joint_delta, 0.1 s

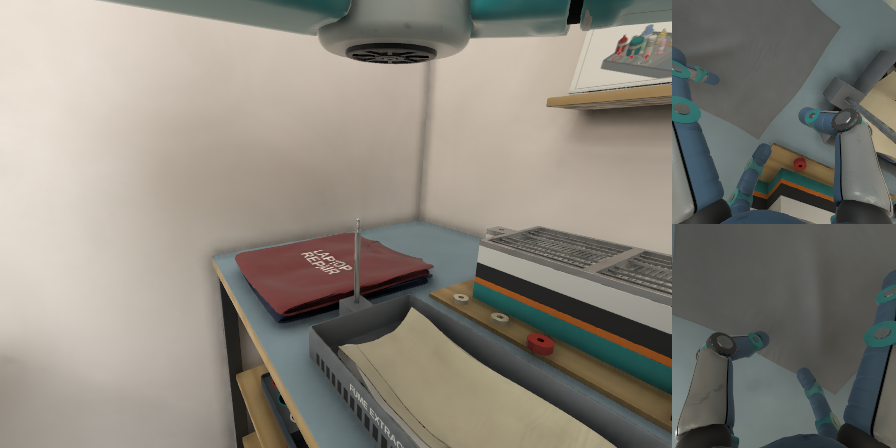R joints 44 74 -59 136 71 -83 108, 303 -295 43, 1 0 -100, 80 -60 1, 43, tips 0 -28 123, 96 0 108, 0 28 123, -96 0 108. L joints 97 3 -78 72 -87 85 -130, 384 -119 133, -1 0 -100, -80 60 1, 42, tips 0 28 123, 96 0 108, 0 -28 123, -96 0 109. Torso joints 430. Base. Head 39 15. Camera 149 59 271, 75 61 -26, 63 -78 0

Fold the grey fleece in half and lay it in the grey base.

R497493494496490499502501t500500500i500500501m500501500r500500500 L468476469488473466505499t500500500i500500500m500500500r500500500 B500500500
